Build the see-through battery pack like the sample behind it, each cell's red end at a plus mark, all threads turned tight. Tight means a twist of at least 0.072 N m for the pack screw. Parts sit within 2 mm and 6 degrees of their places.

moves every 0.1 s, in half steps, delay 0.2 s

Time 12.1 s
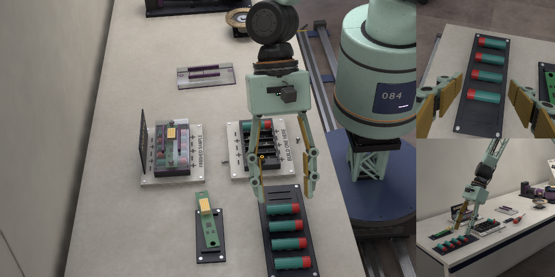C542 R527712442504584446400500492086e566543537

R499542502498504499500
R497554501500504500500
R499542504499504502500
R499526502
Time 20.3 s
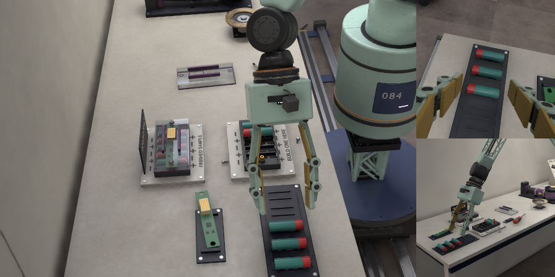C542 R527711432505584446400500491085e567545533

hold
R500500500
hold
hold
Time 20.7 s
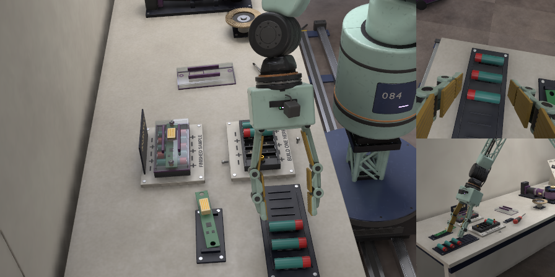C542 R527712430504583445400500493085e567546531

R499520502499502502500
R499542502
R499552502500504500500
R499544504498504499500
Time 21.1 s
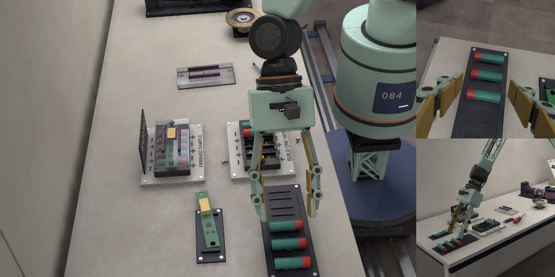C542 R527716430503583445400499494085e565548529

R501526504
R499510502500502500500
R500498500
R501498498502500501460
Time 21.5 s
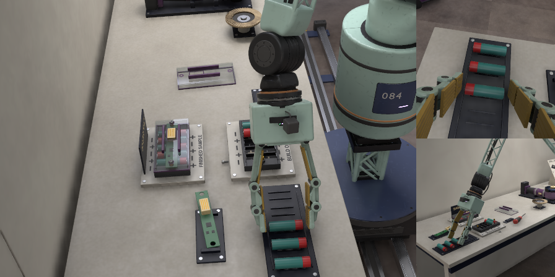C542 R527723431502583444400500496085e562551526

R500500500500500500460
R500500500500500500460
R500500500500500500460
R501500498500500500460
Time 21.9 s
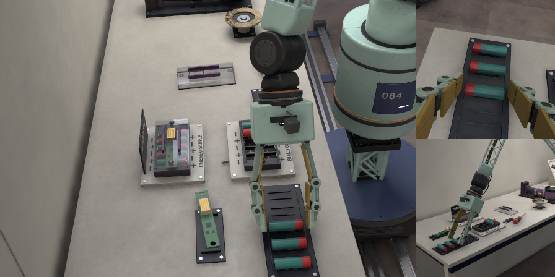C542 R527722431502583444400500496072e562551526

R500500500500500500490
R500500500500500500490
R500500500500500500490
hold
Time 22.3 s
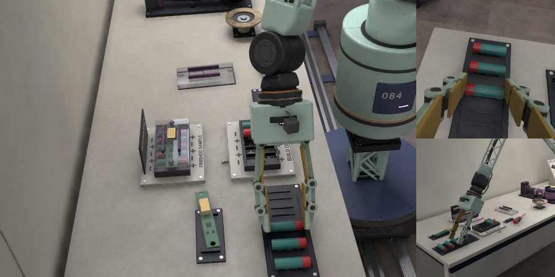C542 R527722431502583444400500496069e562551526

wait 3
R499470504
R498442514
R495438551502500501500
R486460584504500501500
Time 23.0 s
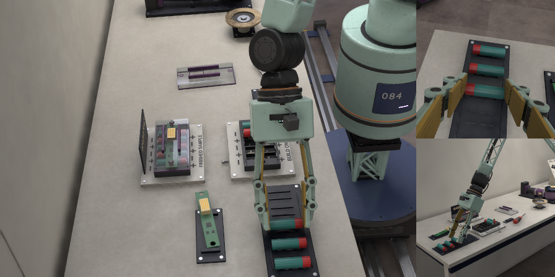C542 R527716432502583444400500496069e565547530

R483478608
R481490615505500497500
R481500615507500498500
R482500616509498499500
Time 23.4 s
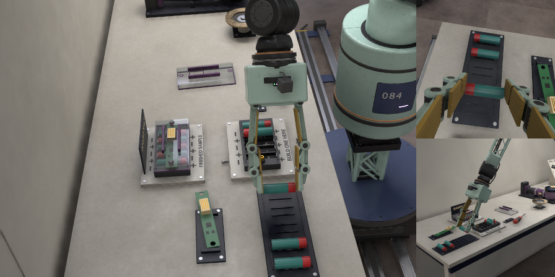C542 R523710452501583444400499496069e566540544

R482498618
R482500616509500499500
R484502610509500499500
R486508598
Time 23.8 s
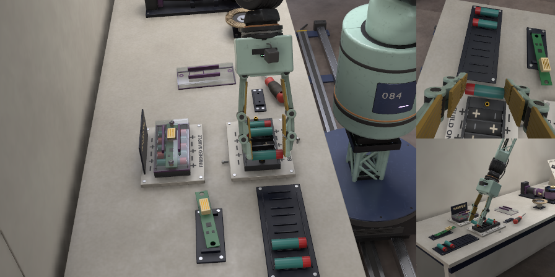C542 R520709474502584446400499496069e565536554

R489520570506500500500
R494528538
R498524514
R501510504
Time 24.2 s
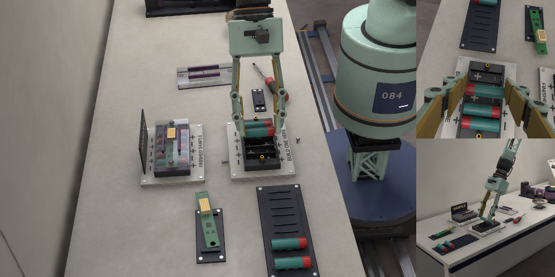C542 R517712492502586449400500496069e561535564

hold
hold
R499510502
R499522502
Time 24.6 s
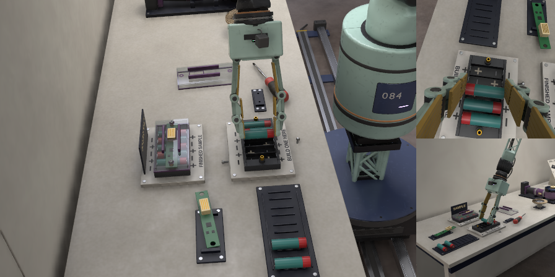C542 R517713492502587450400500496069e561535564

R498524499
R500518500500500500510
hold
hold
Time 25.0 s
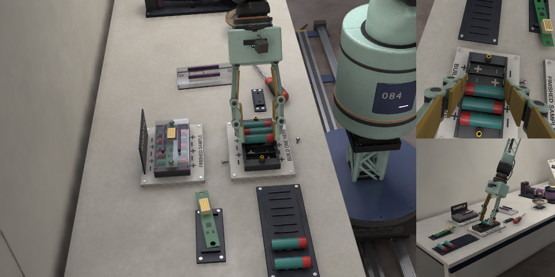C542 R517717493502586450400500496070e557537562

R500502500
hold
hold
hold
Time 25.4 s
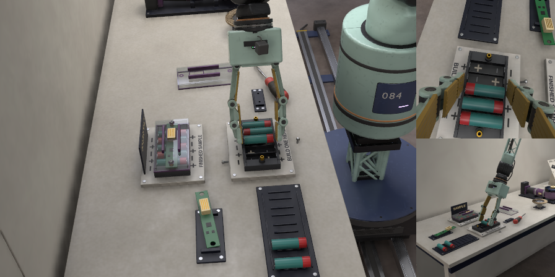C542 R517718493502586450400500496079e557538561

R501468496
R503440484
R509442446
R512472401498500499503
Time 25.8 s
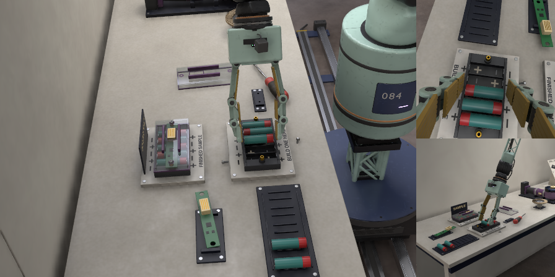C542 R517712491502586450400500496079e562534564

R517496378496500499500
R520502376494500500500
R518506376492500500500
R518508376492500500500
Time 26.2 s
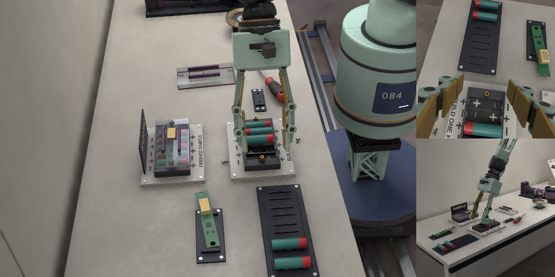C542 R520709469502586449400500496082e566536553

R517508378491500501500
R518508376491500501500
R517506378492500500503
R517506380492500500500
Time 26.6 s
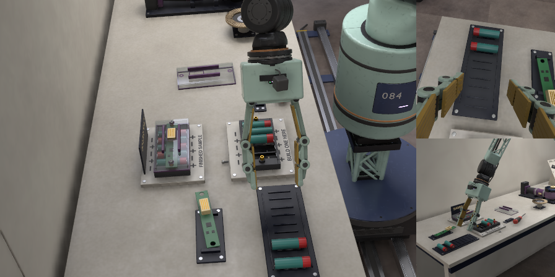C542 R524711443502585447400500496082e567542538

R516506394492500500500
R512504416491500501500
R507502452
R503498482
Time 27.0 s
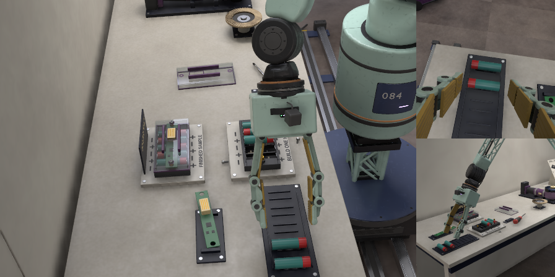C542 R527712421502583445400500496085e568548526

hold
hold
R498522499
R497544501
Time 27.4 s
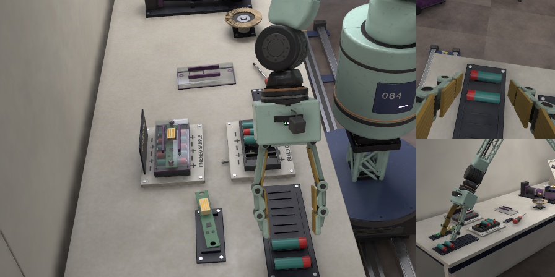C542 R528712419502582443400500496085e568549525

R497554501
R499542502498500499500
R501526503
hold
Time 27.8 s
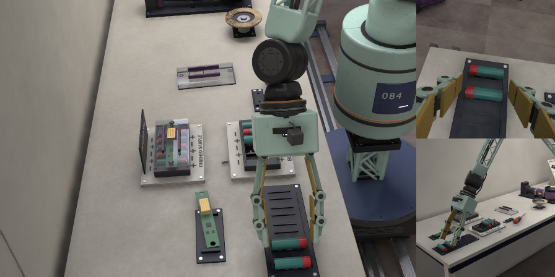C542 R527720419502582443400500496085e565553521

hold
R498498499500500500460
R500500500500500500460
R500500500500500500460
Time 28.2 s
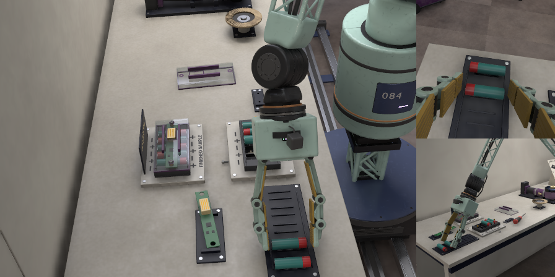C542 R527723419502582442400500496085e563554520

R500500500500500500460
R500500500500500500460
R500500500500500500490
R500500500500500500490
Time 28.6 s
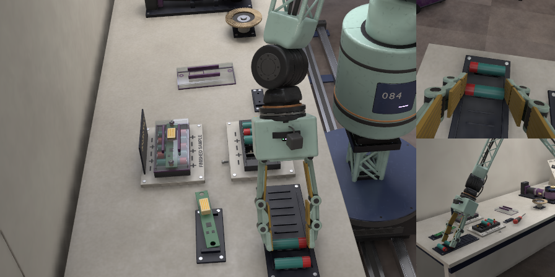C542 R527723419502582442400500496069e563554520

R500500500500500500490
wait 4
R499468502
R498440508502496501500
R497436529504478508500
R493462544503456516500
R492480552502436520500
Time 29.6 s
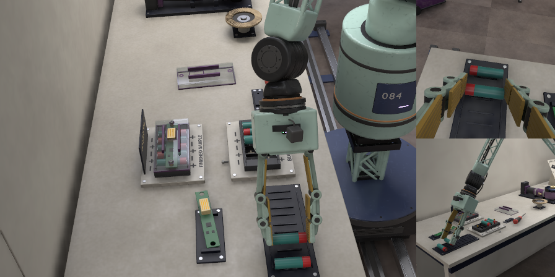C542 R527716420503582442400499495069e565551524

R493490555503426524500
R493498556505420525500
R492498560503420524500
R490500564505418523500
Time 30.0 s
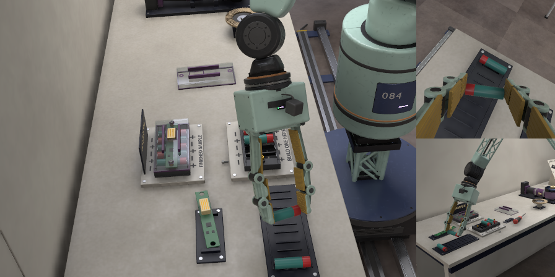C542 R526710431514584448416483449069e562547532

R490500564505418523500
R491500562507418523500
R491500562510418522500
R491500562513418519500
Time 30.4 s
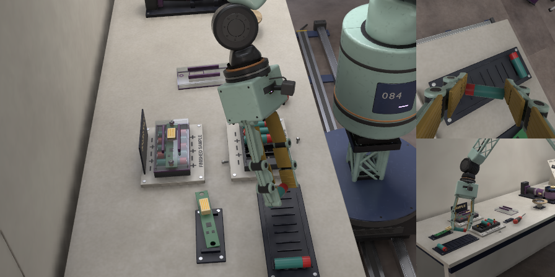C542 R524709443525588460456474414069e558548535

R489500562514416517500
R490500560516416516500
R492500560519418514500
R492502558522418511500
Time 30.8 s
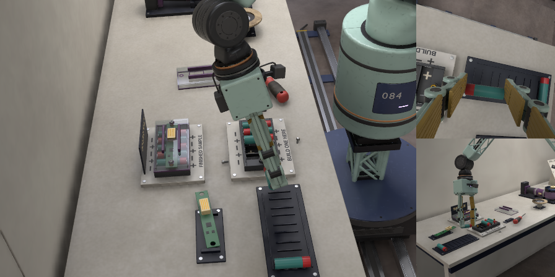C542 R522709457529594485524478405069e557550533

R492500558525416508500
R491500556528418505500
R491498554530418503500
R491502550535420503500
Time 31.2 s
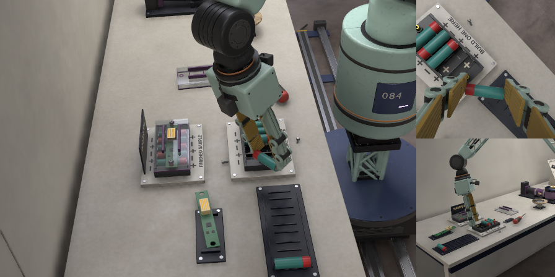C542 R520709468524597510569490428069e559551528

R493502544538422499500
R493504542539430496500
R494508540537444495500
R494522532524466497500
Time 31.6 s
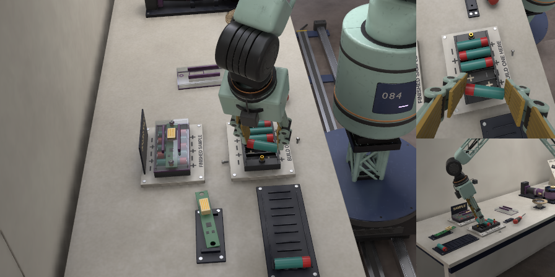C542 R518708480507590544599501483069e564557515

R498532520
R500526513
hold
hold
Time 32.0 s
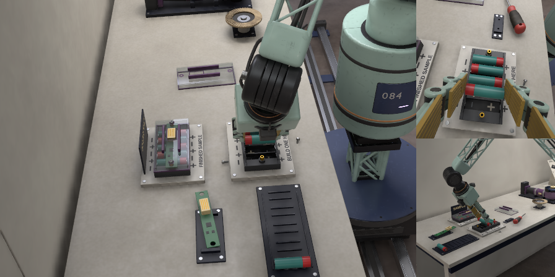C542 R517712486498583556600500504069e565561510

hold
R500512500
R500522500
R500524500
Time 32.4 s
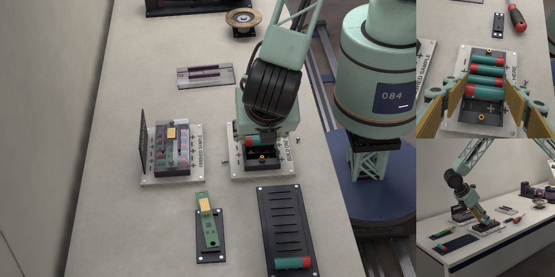C542 R517713486498583556600500504069e564561510

R500516500500498500510
R500510500
hold
hold
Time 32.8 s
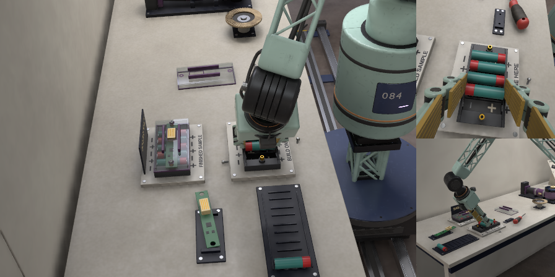C542 R517718486498582556600500504069e563563508

hold
hold
R501468496
R501440490497504501500
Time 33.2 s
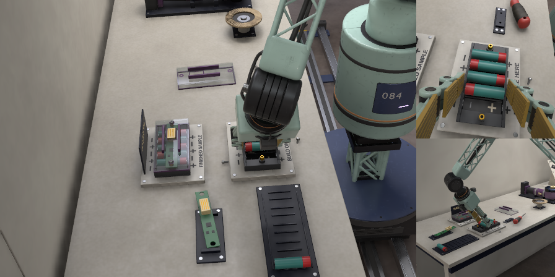C542 R517718486498583556600500505079e563563508

R505444472486522504500
R506470454475542507500
R508488448468560507500
R509494446465572506500
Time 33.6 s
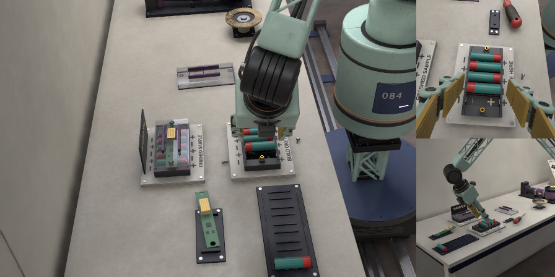C542 R518708480503588548599503490079e565557514

R508502440463578503500
R508504433466580500500
R509504430470582497500
R509504430472582495500
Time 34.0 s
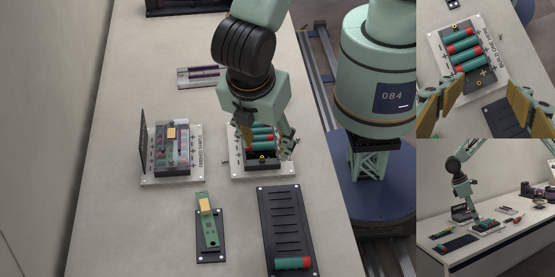C542 R520708470516595525584500445079e563554521

R509506430475584492500
R510506428478584489503
R508506427481584488500
R509504430481582486500
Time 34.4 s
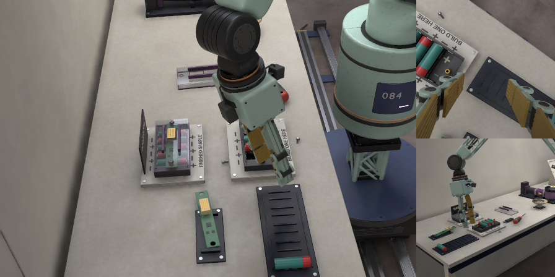C542 R522709453526596493531485406079e559552527

R510504428485582483500
R510504428487584481500
R509504425488584479500
R510502428488582477500
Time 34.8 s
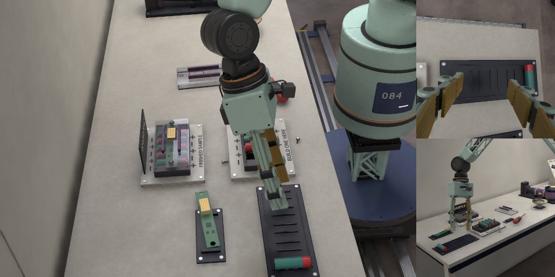C542 R524710438525592470471477407082e559551528

R509504425491582476500
R511504426491580474503
R509506423491580474500
R509506425493578475500
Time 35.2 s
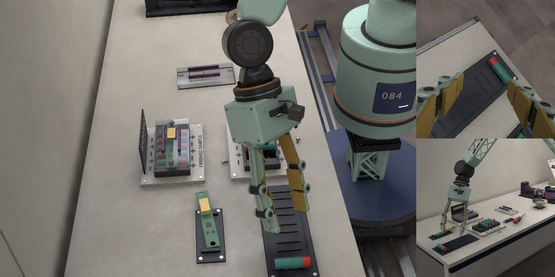C542 R526711422517586452421483441082e562552525

R509504432493572475500
R507504444494562479500
R504502466495536488500
R502500486497514497500
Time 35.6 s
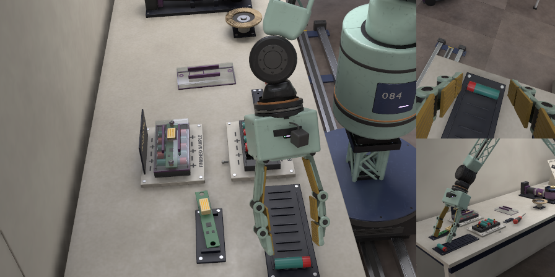C542 R528712408505583444401499489085e567553519

hold
R502500501498500499500
hold
hold
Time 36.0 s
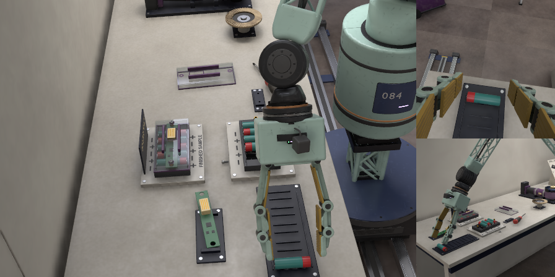C542 R528712406503582443400500495085e568553519

R498520506
R496542511500502500500
R498552508
R499544504
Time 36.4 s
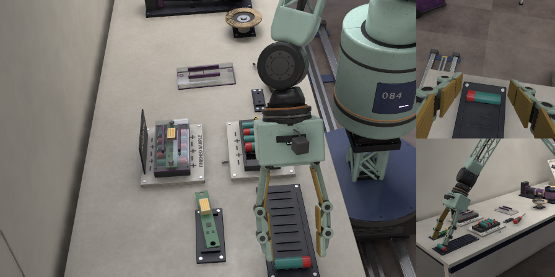C542 R528717408503582443400500495085e566555517

R500526500
R500510500
hold
R500500500500500500460
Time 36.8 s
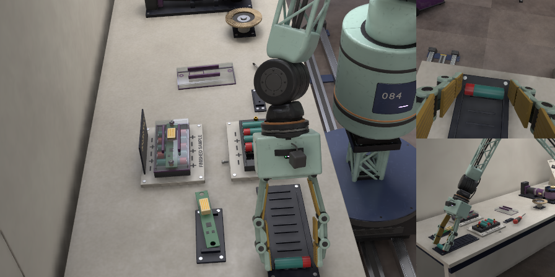C542 R528722408503582443400500496085e564558514

R500500500500500500460
R500500500500500500460
R500500500
R500500500500500500460
